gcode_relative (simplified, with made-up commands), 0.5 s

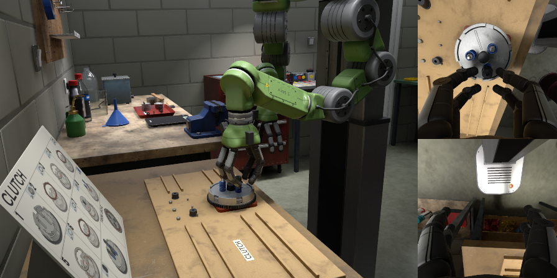R 149 -120 56, 0 0 -100, 0 100 0, 126, tips 18 -74 147, 18 74 147, -18 74 147, -18 -74 147. L 426 220 88, 0 -1 -100, -100 -8 0, 30, tips 18 22 146, 18 -24 146, -18 -19 146, -18 18 145. Base. Camera 820 992 430, -36 -90 -26, -92 38 -4

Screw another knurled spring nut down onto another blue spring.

T2 G91 G1 X0.9 Y1.2 Z11.7 A0.0 B0.0 C0.0 S27.7
T2 M100 (thumb) 0.4 0.0 -0.1
T2 M100 (index) 0.0 0.5 -0.4
T2 M100 (middle) 0.0 -2.6 0.4
T2 M100 (ring) 0.0 2.3 0.3
